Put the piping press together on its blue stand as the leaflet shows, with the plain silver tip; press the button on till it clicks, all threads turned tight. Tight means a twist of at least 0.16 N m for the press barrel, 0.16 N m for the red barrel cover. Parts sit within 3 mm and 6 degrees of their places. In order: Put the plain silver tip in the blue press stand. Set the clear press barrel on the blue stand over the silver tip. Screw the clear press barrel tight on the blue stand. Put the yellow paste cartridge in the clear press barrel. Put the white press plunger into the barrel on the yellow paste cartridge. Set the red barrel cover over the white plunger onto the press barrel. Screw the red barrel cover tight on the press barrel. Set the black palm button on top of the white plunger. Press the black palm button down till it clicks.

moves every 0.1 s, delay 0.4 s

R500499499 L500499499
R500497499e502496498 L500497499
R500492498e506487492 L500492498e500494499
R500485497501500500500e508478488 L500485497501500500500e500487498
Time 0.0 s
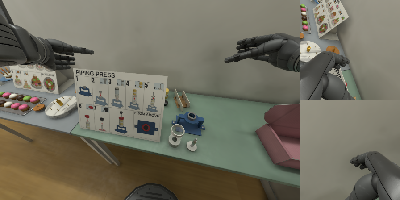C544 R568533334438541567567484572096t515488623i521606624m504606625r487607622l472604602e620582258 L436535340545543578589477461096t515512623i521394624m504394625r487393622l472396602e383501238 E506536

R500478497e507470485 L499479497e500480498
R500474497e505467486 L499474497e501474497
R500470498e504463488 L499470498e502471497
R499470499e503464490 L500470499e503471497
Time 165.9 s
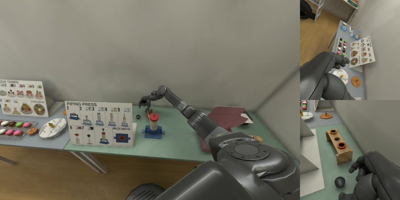C542 R483652385463583458425501567032t515514625i515579625m506544575r490540566l479539560e557606323 L373538303493543590596477518096t515512623i521394624m504394625r487393622l472396602e392500189 E472542

R500499500
hold
hold
R500500499
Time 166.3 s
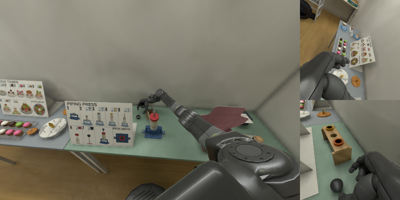C542 R480658387462582458426500567032t515514625i515579625m506544575r490540566l479539560e550606324 L373538303493543590596477518096t515512623i521394624m504394625r487393622l472396602e392500188 E472542

R498505496500500501500
R495511492
R492517488499500501500
R490520487
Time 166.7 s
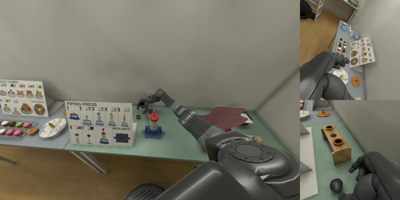C542 R480658387462582458426500567032t515514625i515579625m506544575r490540566l479539560e550606324 L373538303493543590596477518096t515512623i521394624m504394625r487393622l472396602e392500189 E472542

R491519488
R493514491t500503500i500497500
R497509494t500509500i500492500
R498504497t500512500i500488500
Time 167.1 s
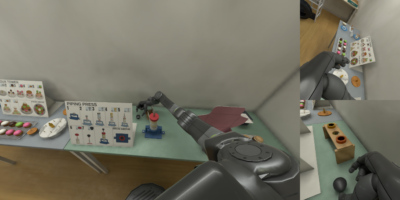C542 R477664384461582457426500567032t515514625i515579625m506544575r490540566l479539560e548609322 L373538303493543590596477518096t515512623i521394624m504394625r487393622l472396602e392500189 E472542

R499501499t500503500i500498500
Rt500512497i501488497m500500498r500500498l500500498
R501499499t502523493i503478493m500500497r500500497l501500497
Rt503531489i504470489m500500497
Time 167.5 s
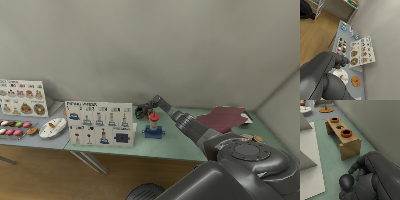C542 R475668381461582457426500567021t515521625i515572625m506543574r490540566l479539560e547610320 L373538303493543590596477518096t515512623i521394624m504394625r487393622l472396602e392500189 E472542

Rt503529490m500500497r500500497l501501497
Rm500500497r500500497
Rm500500497l500500498
Rm500500497r500500497l500500498
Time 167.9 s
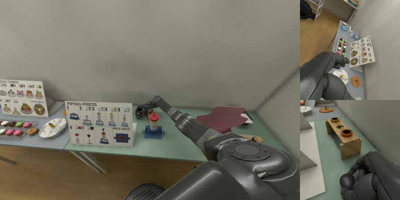C542 R475668381461582457426500567016t515525624i514569625m506544572r490540564l479539557e546610320 L373538303493543590596477518096t515512623i521394624m504394625r487393622l472396602e392500189 E472542

hold
R500495499m500500497r500501497l500501498
R501488499
R504477497t502529490m500500497r500501498l500501498
R509464492
